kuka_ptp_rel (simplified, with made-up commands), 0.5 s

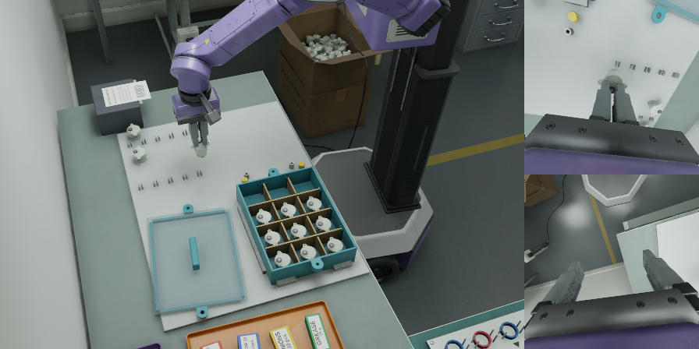R joints 156 28 54 126 -17 -79 90, 330 -75 274, 0 0 -100, 0 100 0, 94. L joints 130 18 9 81 -8 -60 -59, 578 306 112, 0 0 -100, 99 12 0, 10. Torso joints 719. Base. Camera 646 1285 1036, -15 -67 -73, -98 20 1

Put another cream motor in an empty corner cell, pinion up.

L: PTP_REL {A1 3.95, A2 0.52, A3 -7.19, A4 4.78, A5 3.89, A6 3.00, A7 12.13}
L: GRIP(0.4)
